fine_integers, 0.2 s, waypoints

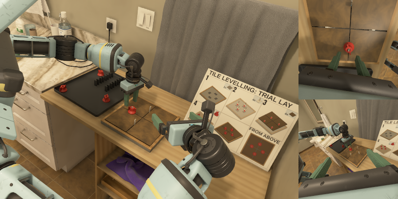R 541 -315 324, 23 92 -31, 97 -26 -4, 110. L 618 77 83, 0 1 -100, -96 -28 0, 44. Base. Camera 168 -695 752, 47 66 -59, 85 -50 13
54093,-31550,32361,-16622,-12377,-11706,11000,61835,7660,8279,-25062,18856,70,4431,0,0,0

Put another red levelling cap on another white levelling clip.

54072,-31423,32406,-16631,-12386,-11699,11000,59617,12758,10697,-23040,21340,32,4431,3,-6,1
